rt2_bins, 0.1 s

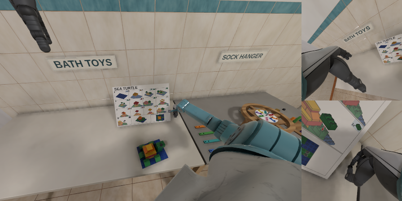R 445 -589 13, 0 -1 -100, 75 -66 1, 3, tips 18 33 106, 19 59 108, 7 43 67. L 472 -32 598, 0 0 -100, -100 0 0, 96, tips 15 12 123, 21 -106 124, 4 -106 125. Base. Camera 110 -55 635, 61 -50 -62, -63 -77 0

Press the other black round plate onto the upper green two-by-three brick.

0 128 128 130 128 128 128 254 128 128 128 128 128 128 128 128 128 128 128 128 128 128 128 0 128 128 128 128 128 128 128 128 128 128 128 128
